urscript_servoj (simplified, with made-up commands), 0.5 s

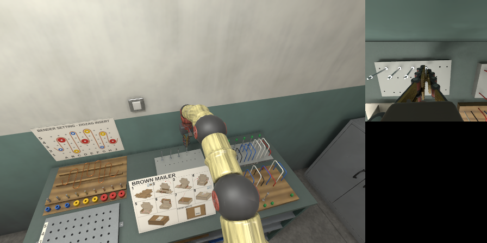R joints 4 56 19 50 0 56 -5, 810 -56 991, -1 0 -100, 1 -100 0, 4. Torso joints 399. Base. Camera 65 169 1897, 72 -19 -67, -25 -97 0
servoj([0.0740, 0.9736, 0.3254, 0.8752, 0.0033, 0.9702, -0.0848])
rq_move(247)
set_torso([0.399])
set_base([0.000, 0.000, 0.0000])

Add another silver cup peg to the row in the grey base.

servoj([0.0763, 0.9826, 0.3306, 0.8731, 0.0033, 0.9552, -0.0875])
rq_move(255)
set_base([0.000, 0.000, 0.0001])
